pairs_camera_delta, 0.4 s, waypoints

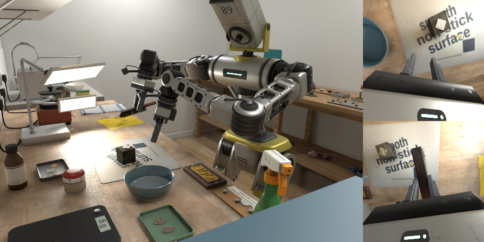R -182 -56 1185, -24 96 11, -59 -24 77, 24. L -93 54 998, -32 91 26, -1 -28 96, 37. Base. Camera 1324, 0 -96 -29

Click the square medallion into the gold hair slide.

R: position x=+0 y=+0 z=+0 rotation rx=-0.1 ry=-0.1 rz=+0.0 grip=-24 | L: position x=-86 y=-9 z=+26 rotation rx=+0.3 ry=+0.9 rz=+1.7 | base forward=+0 left=+0 turn_left=+0.0
